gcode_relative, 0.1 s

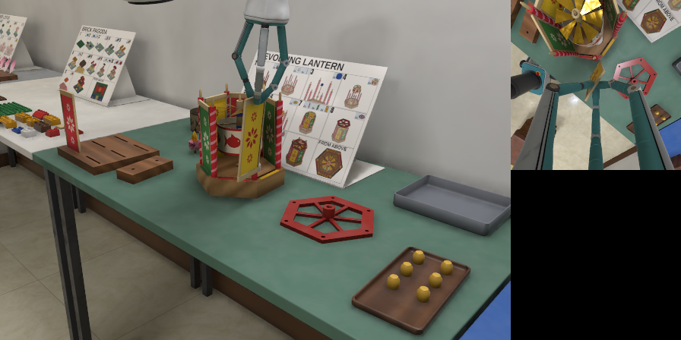R 394 -583 235, 3 11 -99, -18 -98 -11, 0, tips 0 -9 199, 4 3 198, -4 3 198. Base. Camera -477 -921 448, 87 34 -36, 37 -93 1

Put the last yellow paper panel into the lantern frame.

G91 G1 X18.1 Y-4.3 Z-2.5 A0.4 B0.3 C-1.1 S22.3
